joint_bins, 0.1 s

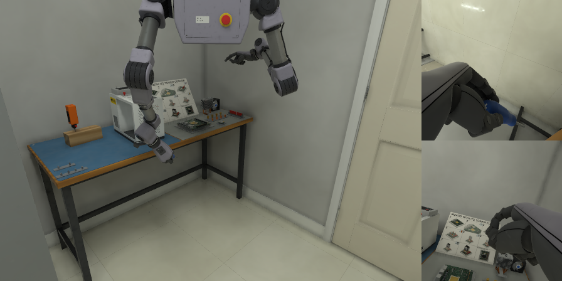R joints -7 21 136 62 -65 -6, 418 -141 1166, 13 60 -79, 75 46 47, 0, tips 33 78 95, 26 110 121, 5 40 64, -11 38 58, -27 36 55. L joints -47 8 91 66 -33 145, 74 223 750, 85 -20 -48, 51 52 68, 18, tips 15 -28 124, 22 -60 126, 5 -63 125, -12 -43 56, -28 -40 51. Torso joints 637. Base. Camera -1163 36 1353, 92 -3 -38, -3 -100 1

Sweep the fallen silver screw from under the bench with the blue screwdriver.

128 128 128 128 128 128 0 128 128 128 128 128 128 128 128 128 128 128 128 128 128 128 128 128 128 128 128 128 9 128 128 128 128 128 128 128 128 128 128 128 128 128 128 128 128 141 113 124
